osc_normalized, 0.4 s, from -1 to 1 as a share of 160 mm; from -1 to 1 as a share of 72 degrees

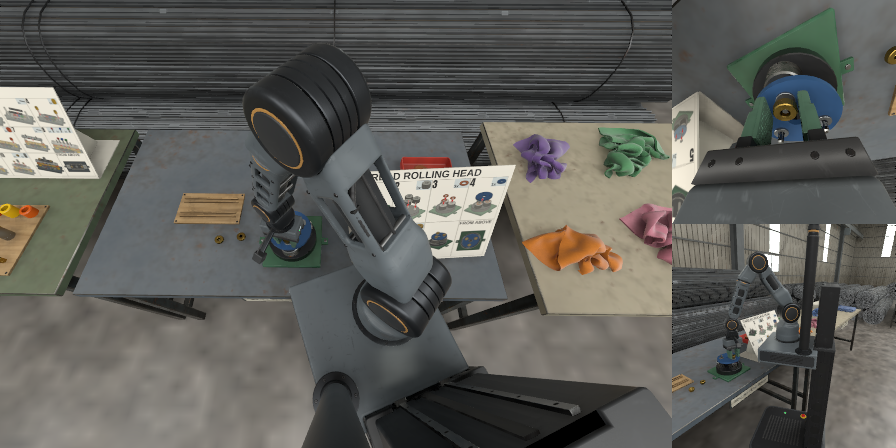R 335 167 117, 0 0 -100, 57 82 0, 34. Base. Head -20 63. Camera -1 145 800, 43 -16 -89, -34 -94 0

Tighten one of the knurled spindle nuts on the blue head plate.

[0.001, 0.002, 0.000, -0.001, -0.004, 0.010, 1.00, 0.000, 0.000, 0.000, 0.000, 0.000]
